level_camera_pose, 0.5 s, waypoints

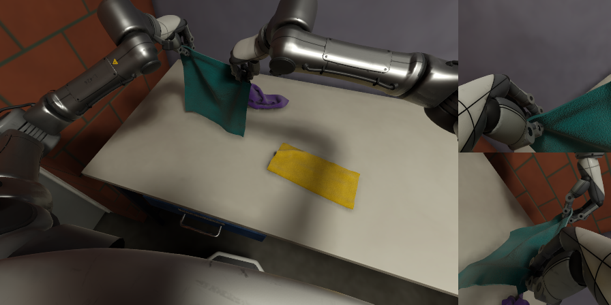R 55 357 530, 16 92 36, -93 1 37, 0, tips 18 48 131, 24 65 136, 6 62 135, -12 56 132. L -136 323 614, 16 92 36, -37 40 -84, 0, tips 19 -50 132, 29 -59 136, 6 -59 135, -11 -53 131. Base. Head 12 55. Camera 1436, 0 82 57, 100 0 0
R514589382516592536407501537000t500500500i500500500m500500500r500500500 L466581404516592536463540416000t500500500i500500500m500500500r500500500 B500500500 E500500

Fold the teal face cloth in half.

R509596372515593534407501537000t502523488i498478491m500490495 L461587393515593534463537415000t503474486i493518491m500509495
